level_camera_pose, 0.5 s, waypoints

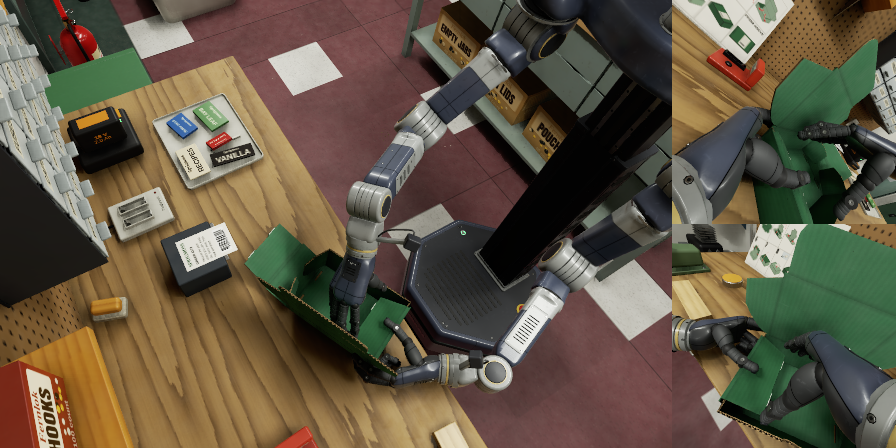R 108 929 299, 30 93 -22, -56 -1 -83, 96, tips 16 -14 122, 21 105 124, 4 107 125, -13 107 121, -27 102 104. L 122 952 241, -71 10 70, 70 -7 71, 79, tips 25 0 124, 24 -95 125, 6 -94 125, -10 -41 66, -21 -39 60. Base. Camera 1899, 4 88 47, 100 -5 0
R527732325530593478444499417096t500500500i500500500m500500500r500500500l500500500 L531738310429510570570493571079t500500500i500500500m500500500r500500500l500500500 B500500500

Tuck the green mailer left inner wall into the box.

R528730326531593479444499417096t500502501i500502499m500499500l499502498 L531739311432511573572491568075t470498497i500503500r500500499l500500499
